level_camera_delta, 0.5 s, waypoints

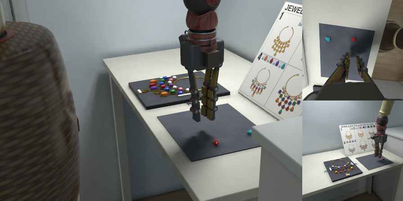R 102 403 856, 0 100 1, -89 0 -45, 21. Camera 1246, -2 39 92, 100 6 0

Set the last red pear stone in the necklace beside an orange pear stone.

R524512442499532499500
